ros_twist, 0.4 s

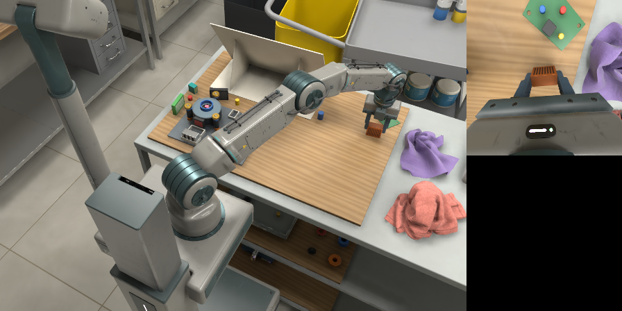R 680 -340 51, 0 0 -100, 13 -99 0, 49. Base. Camera -467 -446 1180, 55 33 -77, 48 -88 -3

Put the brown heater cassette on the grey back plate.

twist: {linear: {x: -0.071, y: 0.127, z: 0.086}, angular: {x: 0.00, y: 0.01, z: -0.04}}
gripper: {position: 0.039}
cmd_vel: {linear: {x: 0.000, y: 0.000}, angular: {z: 0.000}}
